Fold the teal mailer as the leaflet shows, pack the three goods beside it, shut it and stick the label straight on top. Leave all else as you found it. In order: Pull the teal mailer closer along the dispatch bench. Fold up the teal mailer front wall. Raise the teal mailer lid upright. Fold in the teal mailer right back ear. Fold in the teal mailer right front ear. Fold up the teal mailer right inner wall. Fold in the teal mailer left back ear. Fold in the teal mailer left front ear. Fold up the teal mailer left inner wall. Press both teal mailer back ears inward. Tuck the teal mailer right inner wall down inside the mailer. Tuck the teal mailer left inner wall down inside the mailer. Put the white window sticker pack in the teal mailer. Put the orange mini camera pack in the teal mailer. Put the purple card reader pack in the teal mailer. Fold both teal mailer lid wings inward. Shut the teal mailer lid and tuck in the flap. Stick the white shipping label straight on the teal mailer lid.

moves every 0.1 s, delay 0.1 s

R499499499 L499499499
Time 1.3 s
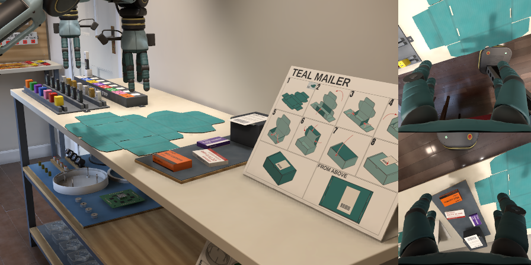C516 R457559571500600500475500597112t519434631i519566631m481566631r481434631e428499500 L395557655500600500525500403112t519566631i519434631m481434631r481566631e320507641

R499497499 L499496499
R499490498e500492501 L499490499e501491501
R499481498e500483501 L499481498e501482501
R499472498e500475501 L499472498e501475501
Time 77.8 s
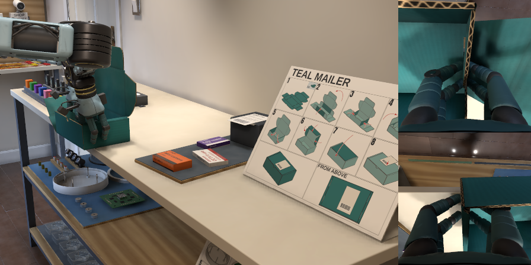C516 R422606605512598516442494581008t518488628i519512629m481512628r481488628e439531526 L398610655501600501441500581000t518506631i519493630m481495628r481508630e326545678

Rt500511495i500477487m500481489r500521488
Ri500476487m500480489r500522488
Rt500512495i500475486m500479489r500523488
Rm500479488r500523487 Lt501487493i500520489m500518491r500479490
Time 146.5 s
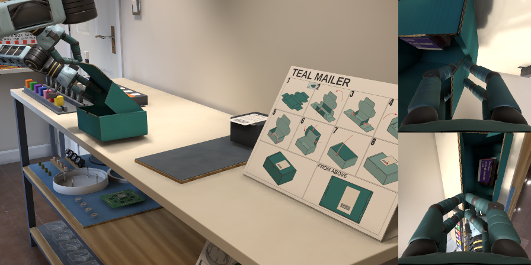C516 R403553637561571536440571463000t518495631i519508631m481506631r481493631e423509563 L410587664581559507476522594000t518503630i519490631m481490631r481504629e299552697

Rr500504498
hold
Rt500503499
R501501498t500502498i500496498 L501500498502499501500
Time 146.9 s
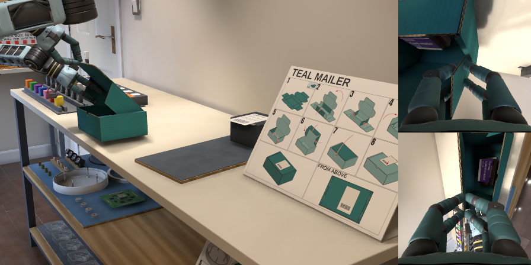C516 R403553637561570537440571464000t518495631i519508631m481506631r481493631e423509563 L410587664581559507476522594000t518503630i519490631m481490631r481504629e299552697

R503502496500501500500 L502500496503499502500e507509496
R505503494 L503500494505498503500e510512495
R505503493i500496498 L503500494505498502500e510513493
Le507509495
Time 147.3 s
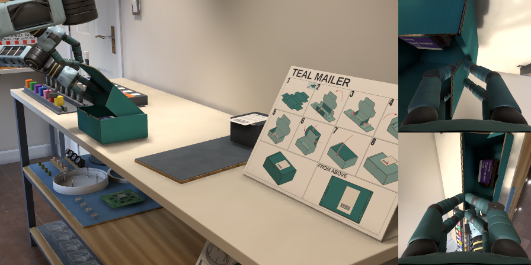C516 R404554636561570536440571464000t518495631i519508631m481506631r481493631e424510562 L411587663579561511474517595000t518503630i519490631m481490631r481504629e302555696

hold
Rm500496498 L500499499500500500500
hold
hold
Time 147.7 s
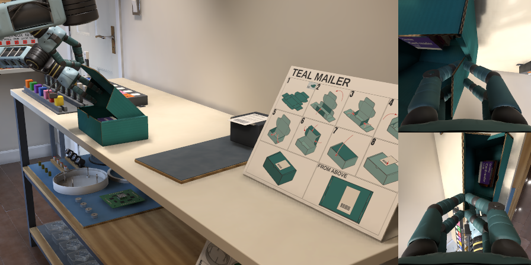C516 R404554635561570536439571464000t518495630i519508631m481506631r481493631e424510561 L411587663578561512473516595000t518503630i519490631m481490631r481504629e302556695

Ri500497498
Rr500503498
L500500498
Rm500497498
R501500498t500502499
Rm500497498
hold
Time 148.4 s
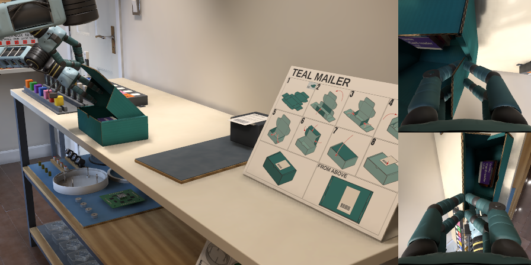C516 R405554635561570536439571464000t518495630i519508630m481506630r481493630e424510561 L411587663578561512473516595000t518503630i519490631m481490631r481504629e302556695

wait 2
R502502500
R504505502
R505507502
R504508501
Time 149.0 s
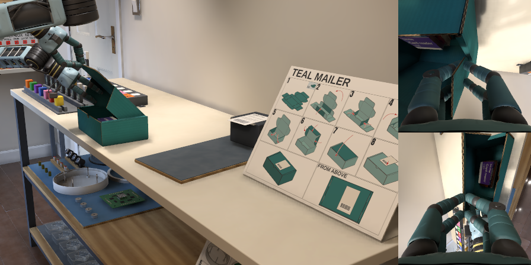C516 R406556636561570536439571464000t518495630i519508630m481506630r481493630e425511561 L411587663578561512473516595000t518503630i519490631m481490631r481504629e302556695

R499511498
R494516496t500512494i500481490m500481490r500519490
R491521495t500513494i500480489m500480489r500520489
R491522495t500509496i500484492m500486493r500514493 Lt500486493m500521489r500482489
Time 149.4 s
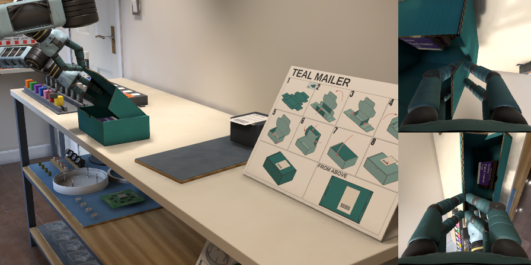C516 R405559635561570536440571464000t519497629i519508630m481504629r481495629e425513562 L411587663578561512473516595000t518504630i519490631m481490631r481504629e303556695

R495517497t500509496i500483492m500485492r500515492
R498510498t500508498i500487495m500489495r500511495
Rt500505499i500492497m500493497r500506497
Rm500493497r500507497
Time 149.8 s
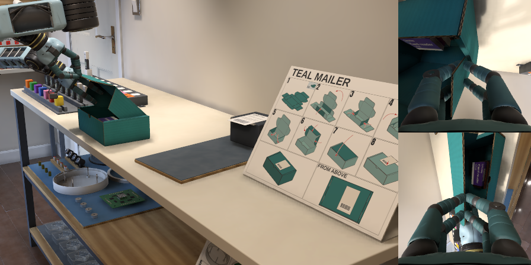C516 R403564634561570536440571464000t519497629i519508631m481505630r481494630e424514563 L411588663578561512473516595000t518504630i519490631m481490631r481504629e303556695

Ri500489496m500491496r500509496
Rt499505498i500487495m500490496r500511496 Lt500489495i500517492m500516493r500486493
Rt499506498i500486495m500488495r500512495 Lt500496499i500506498m500506498r500495498
Rt499507497i500485493m500487494r500513494 Lt500501500i500499500m500499500r500501500
Rt500508497i500484493m500486493r500514493 Lt500503500i500497500m500497500r500503500
Rt500509496i500483492m500485492r500516492 Lt500505499i500495499m500495499r500505499
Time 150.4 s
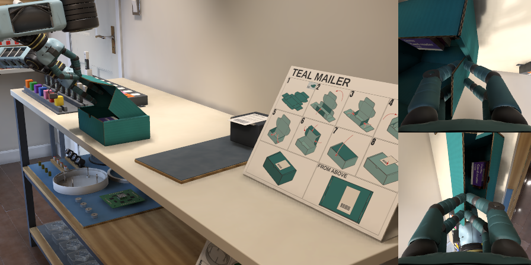C516 R403564634561570536440571464000t519497630i519508631m481505631r481494631e424515563 L411587663578561512473516595002t518506631i519488632m481489632r481506630e302556695

Rt500510495i500482491m500483491r500517491 Lt500513499i500490499m500490499r500512500
Rt500511494i500481490m500482490r500518490 Lt500512500i500494500m500494500r500512501
Rt500512494i500480489m500481489r500519490 Lt500508501i500497500m500497500r500508502
Ri500478489m500480489r500520489 Lr500503501
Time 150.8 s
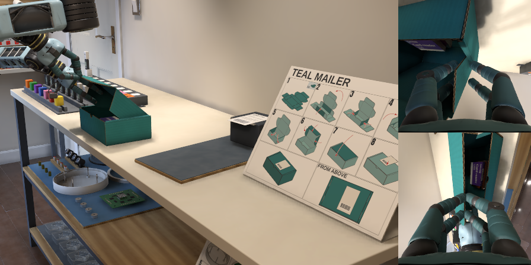C516 R403564634561570536440571464000t519497630i519508631m481505631r481494631e425515563 L411587662579561512473516595021t518518631i519481631m481482631r481517630e302556695

Rt500513493i500477488m500479488r500521488 Li500501500
Ri500476487m500478487r500522487 L498499498499501499500
Rt500515492i500475485m500477486r500523486 L489495493495506495500e479499500
Rt500515491i500474484m500476485r500524485 L479489487490511490500e460495500
Rt500516491i500473484m500475484r500525484 L472485488487514489500e450486502
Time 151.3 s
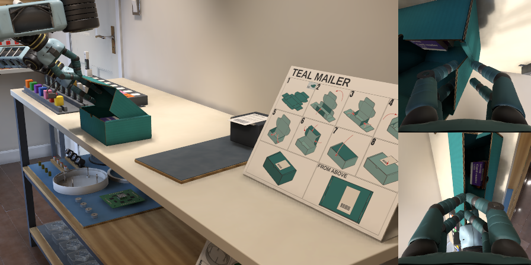C516 R403564634561570536440571464000t519497630i519507631m481505631r481494631e424515563 L408586661582557505479522595020t518518631i519482631m481482631r481518631e297556695

Rt500517490i500472482m500474483r500526483 L471484493484513492500e452476504
Ri500471482m500473482r500527483 L474484508482508500500e462464508
Ri500473483m500474484r500526484 L479485522481503508500t500506500i500494500m500494500r500506500
Rt500513493i500478487m500480488r500520488 L489485534482501514500t500518500i500482500m500482500r500518500
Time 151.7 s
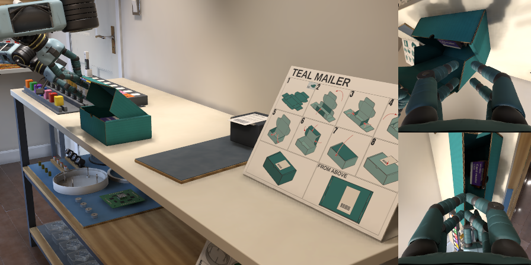C516 R403564634561570536440571464000t519498630i519507631m481504631r481495630e425515562 L399581661583554484490541591022t518519631i519481631m481481631r481519631e283545697

Rt500509496i500484492m500486493r500514493 L501485539485503517500t500529500i500471500m500471500r500529500
Rt500505498i500491495m500492496r500508496 L517484537489511517500t500525500i500473500m500473500r500527500
Ri500491496r500508497 L530483532492520516500t500516499
Ri500490495r500509496 L539482527494528515500
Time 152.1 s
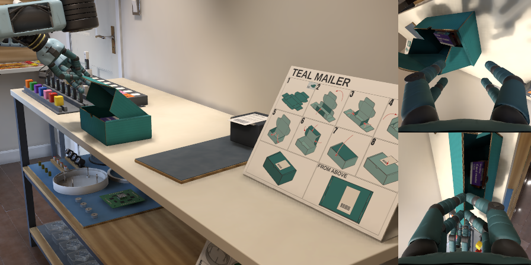C516 R403564634561570536440571464000t519497630i519508631m481505631r481494631e425515562 L402576675568566469489552585078t518548631i519453632m481453632r481546631e289542700

Rt500506498i500489496m500490496r500510496 L543482523495531513500
Ri500490496m500492496r500509496 L544484518496530512500
L543487512497526510500
L542493499498519508500
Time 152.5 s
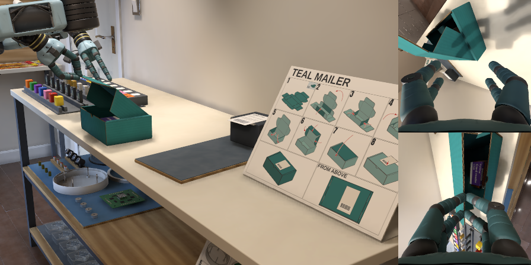C516 R403564634561570536440571464000t519497631i519509632m481505631r481494631e424514563 L417571682543571444511557581084t518550631i519450631m481450631r481550631e319544698

Rt500505498 L541500487499512505500
L539507476
Rt500506497i500489495m500491496 L537511471
Rt500507497i500488495m500490495r500510495 L534516469
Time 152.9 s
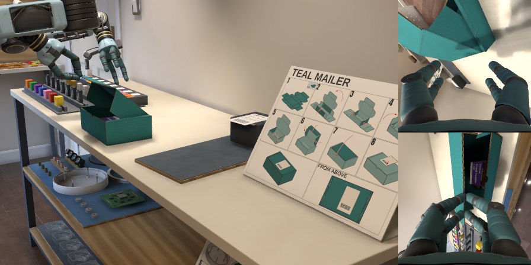C516 R403564634561570536440571464000t519497631i519509632m481505631r481494631e424514563 L430572676532572438518559578084t518550631i519450631m481450631r481550631e338541690

Rt500506497i500489495m500491496r500509496 L529520469502499500500
Rt500503499i500493497m500495498r500505498 L524525471
Ri500494497m500496498r500504498 L518527474
Rt500502499 L511520482
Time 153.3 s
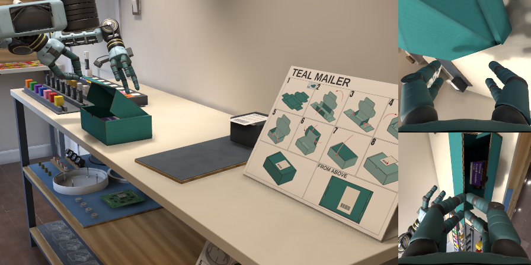C516 R403564634561570536440571464000t519497631i519509632m481506631r481493631e424514563 L439579666532572439518559579084t518550631i519450631m481450631r481550631e346542683

L505511491
Ri500494498
hold
Ri500495498m500496498r500504498
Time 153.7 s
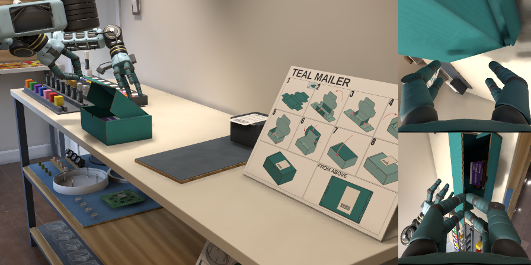C516 R403564634561570536440571464000t519496631i519509632m481506631r481493631e424514563 L441582664533573440517558579084t518550631i519450631m481450631r481550631e347543681

Rt500502499 L499500499
L501505496499498502500
L503511493498496504500
L505515491497494505500
L505516491497494505500
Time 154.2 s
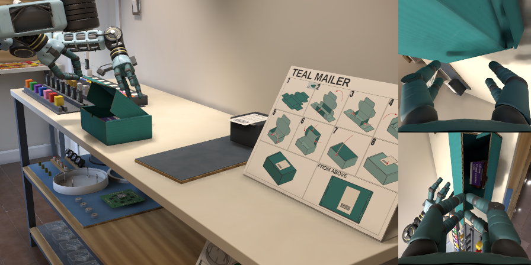C516 R403564634561570536440571464000t519496631i519509631m481506631r481493631e424514563 L442585662532573439512560579084t518550631i519450631m481450631r481550631e349544679

L502513493496494505500
R500500500 L498509496496493506500
R504500501502499498500
R507500502503498496500i500496497m500497498 L497501499
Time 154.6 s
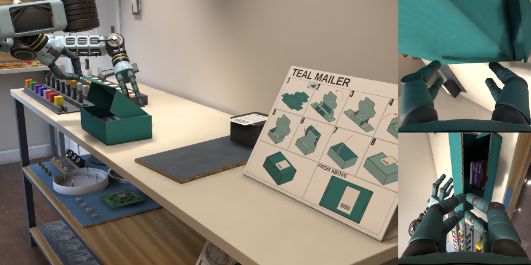C516 R403564634561570537440571464000t519496631i519509631m481506631r481493631e425514563 L442589660532572439502564577084t518550631i519450631m481450631r481550631e349545678

R507505502501498498500t500504497i500491495m500492496r500508496
R504511500499499502500t500505497i500489494m500490495r500510495 L498500498501501499500
R502518500496500506500t500512492i500476485m500477485r500523485
R502522501496500507500t500511494i500479488m500480488r500520488 Lt501498501
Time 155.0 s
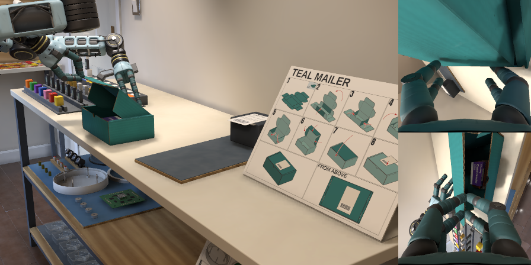C516 R405567634561570537440571463000t519498629i519509630m481504629r481496629e425516561 L442589660533572439503564577086t518552630i519450631m481450631r481550631e349546678

R502525502499500502500t500507497i500485493m500488494r500512494 Lt501497501
R503527502503500497500t500503500i500491497m500494498r500505498 L499501498
R504528502504500494500i500492497e498511506 L499501497500501500500
R505528502504500494500i500491497r500506498e497510507 L498501497501502499500t501497501
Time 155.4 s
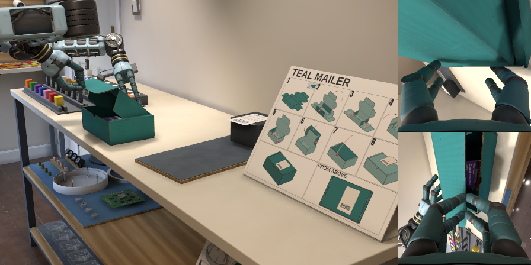C516 R405575635561570538441572463000t519497630i519509631m481506630r481495630e425520563 L442589660533572439504563577085t518551631i519450631m481450631r481550631e349546678

R505527502i500490496m500491496r500508497 L497501496501503498500
R505524502502500497500t500505498i500488495m500489495r500509496 L497502496501503497500t501496501
R508519504503500496500t500506498i500487495m500488495r500511496 L497502495501504497500
R512515506504500494500t500508497i500485494m500487494r500512495 L497503495502504497500t501496500
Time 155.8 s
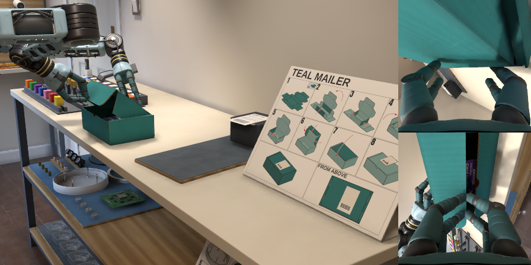C516 R407583636564566540444576466000t519497630i519508631m481506631r481495630e424523564 L442590660533572439509562578084t519550632i519450631m481450631r481550631e348546679

R513511508505500492500t500508496i500484493m500485493r500513494 L497503495502503497500
R513509507505500492500t500509495i500483492m500484492r500514493 L497503495502503497500t500498500i500501500m500501500r500499500
R509509505t500510495i500482491m500483491r500515492 L496505494502505496500t500497500i500508500m500507500r500492500
R505509502t500510495i500481490m500481490r500516492 L496507493503507495500i500510501m500508501r500491501
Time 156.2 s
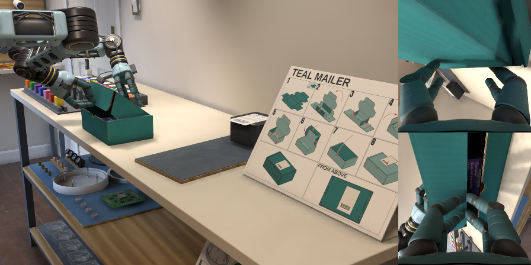C516 R412587639569558543451582470000t519497630i519508631m481506631r481496630e423525566 L441590659533572439514560579084t519548631i519448631m481451631r481548631e347547679

R502509501500500500500t500511494i500480489m500480489r500517491 L496510493505509493500t500497500m500507500r500493500
R500508499499500502500t500505498i500489495m500489495r500508496 L496511493506509493500i500508501m500503500
R498504498498500503500t500501500i500495498m500495498r500501499 L497510494506509493500i500507501m500500499r500500499
R496501497498501504500t500511494i500479489m500480489r500516491 L498509495505509493500t500499500i500506501m500498500r500502500
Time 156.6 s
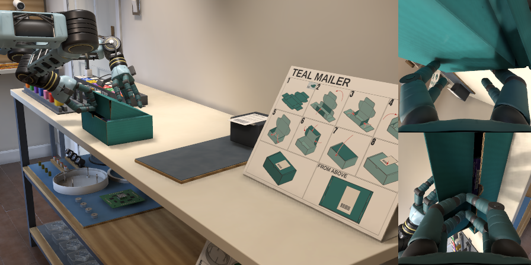C516 R412590639568559543450581469000t519497630i519509632m481507631r481496630e423527566 L441592657533573440525555580081t519547631i519449631m481457631r481542631e347548679

R494499496497501504500t500514492i500475485m500475485r500520487 L498507496505507494500t500498500i500508501m500499500r500501500
R493499495497500504500i500474484m500474484r500521487 L498506497504505495500t500502500i500503500m500495500r500506500
R495498496498500503500t500514492i500473484m500473484r500521487 Lt500504500i500501500m500494500r500507500
Rt500515491i500472483m500471482r500522486
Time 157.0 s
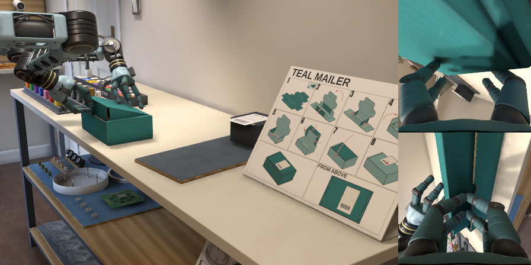C516 R409590637566563541446577466000t519498629i519508631m481507631r481497629e424527565 L441593656533572440532551579082t519547631i519449630m481453631r481546631e347549679

R499499499t500516491i500471482r500524485 L498502498502502499500i500502501
Rt500517490i500470481m500470480r500525484 L498502498
Ri500469480m500469480r500526483
Rt500518489i500468479m500468478r500527482 Li500504501
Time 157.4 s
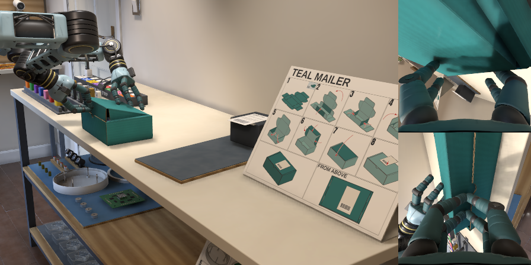C516 R409590637566564541446577466000t519498629i519508631m481507631r481497629e424527565 L441594656533573440533551579085t519550631i519448631m481451631r481549631e347549679

R500498498499500502500t500519488i500467477m500467477r500527480
R502488491494500509500i500466477m500466476r500528480
R505476483489501517500t500520487i500465475m500465475r500529478 Li500505501
R511469480486501523500i500464474m500464474r500530477e515476462 Le500500499
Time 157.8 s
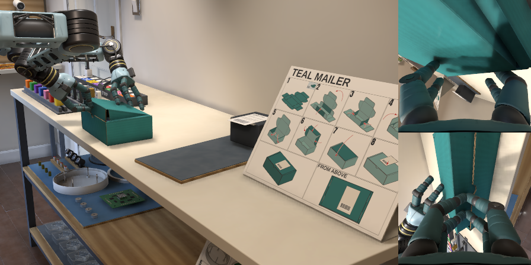C516 R410587635560571536439570462000t519498629i519508631m481507631r481497629e426524561 L441594656533573440533551579085t519550631i519448631m481451631r481549631e347549679

R518471482485500526500t500521486i500464473m500464473r500531476e512478462
R524482488486500524500t500522485i500463472m500463472r500532475 Li500506502
R525495493488500521500i500462471m500462471r500533474 Li500506501
R520511497491500515500t499517489i500469478m500469478r500526481
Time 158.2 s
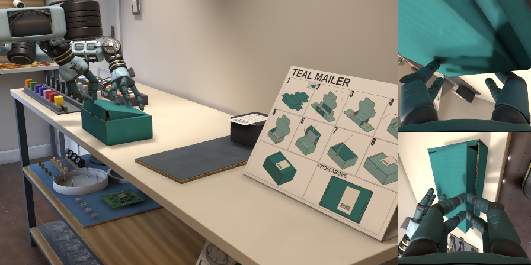C516 R416581630537590523423544453000t519499629i519508631m481506631r481497629e429519550 L441594656532573440534551579084t519550631i519449631m481451631r481549631e347549679

R514523498495500509500t499511493i500477486m500477486r500518488
R506527499t500505497i500486493m500486493r500509495 Li500506501
R502525499499500502500t500498500i500497498m500497498r500499499
R500522499i500498498r500499499 Li500499500
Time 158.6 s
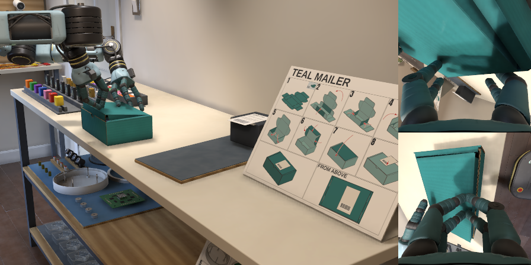C516 R420589630529594518420535451000t519496630i519508631m481507631r481495630e429523549 L441594656533573440534550580080t519550631i519454632m481451631r481549631e346550679

R500519499500500500500t500499500 Li500497499
R500514499m500497498 Li500496499
Ri500498499
hold
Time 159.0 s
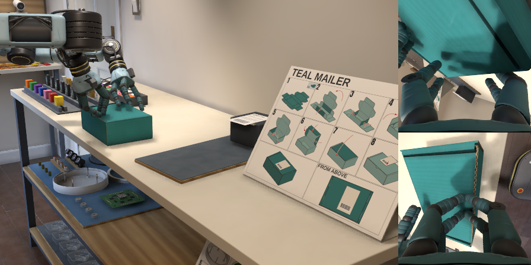C516 R420593629529594518420535451000t519494630i519507629m481505630r481492630e429525549 L440594656533573440534550580083t519550631i519451631m481451631r481549631e346550679

hold
R497488495 L495489509500501500500t500494500i500506500m500505500r500494500
R496474489501500499500m500499500 L489479517501503499500t500488500i500512500m500511500r500488500
R499463478503499496500 L486474519503507497500i500512500
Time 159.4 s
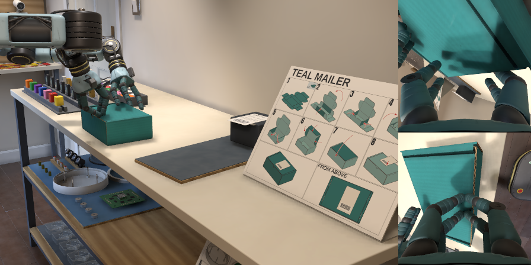C516 R420590628529594518420535451000t519494630i519508630m481506630r481492630e430524548 L440592659532573440535550579073t519544631i519455631m481454631r481545631e345549681

R504463468504499494500 L485478514504513496500t500489500i500512500m500511500r500489500
R513466458506499492500t500497500i500502500m500503500r500498500e503482449 L487485508506518495500t500488500i500512500m500511500r500488500
R522470452506499490500t500488501i500510501m500511501r500490501 L489491505508522494500t500501500i500512500m500512500r500488500
R530476452507498489500t500483501i500514501m500516501r500485501 L490493503509525492500i500512500m500512500r500488500
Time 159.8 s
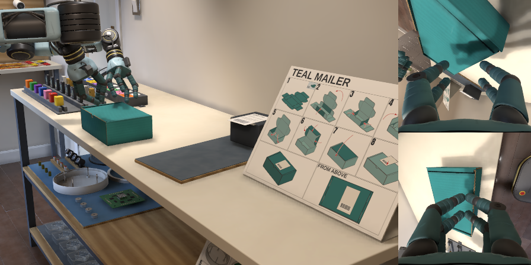C516 R423578616537590525424544453003t519491630i519510630m481509630r481490630e431518532 L435586663526575440552542574047t519532631i519469631m481467632r481531631e345545683

R536482457507498489500r500487501 L490495502510526491500i500511500m500512500r500489500
R544490467507498489500t500493500m500508500 L490494502510527491500t500493499i500502499m500503499r500498499
R551497476507498489500t500499500i500503500m500503500r500497500 L489494502511528490500t500486498i500507497m500507497r500493497
R558502483507498489500i500501500r500500501 L489494503511529490500t500491500i500503500m500504500r500497500
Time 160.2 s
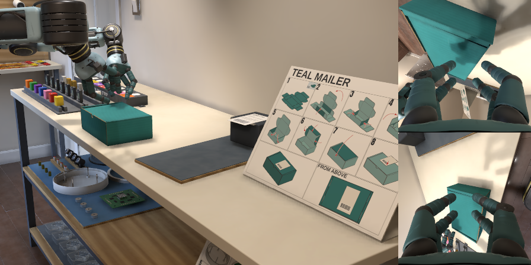C516 R438574604547582533432558455028t519478631i519522631m481522631r481478631e427519511 L432584664515580442577527558038t519531631i519477630m481476631r481523631e348541682

R561505486507499489500t500501500i500499500m500499500r500501500e488507470 L489495502512530490500t500489500
R562506488508499488500t500501500e490506477 L490494502512531491500t500497500i500507499m500508499r500493499
R562506488508499488500 L490494502512532491500t500497500i500500501m500501500r500499500
R562505488508498488500t500501500r500501500 L489493502511533492500t500498500i500504499m500504499r500496499
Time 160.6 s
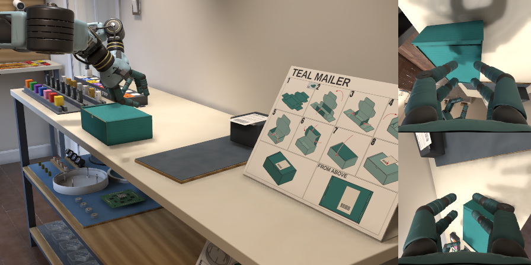C516 R459576600556572541441570460026t519479631i519521631m481521631r481479631e423521502 L428582665505587450595510528024t519523630i519483630m481483630r481518630e349538681

R562507488508498488500t500501500i500499500m500499500r500501500 L489494502510534492500t500492498i500510497m500510497r500490497
R562506488508498488500 L489494502510534492500t500499500i500501500m500501500r500499500
R562507488508498488500 L489494502511533491500t500499501i500496501m500496501r500504501
R562506488508498488500 L488495501511532491500
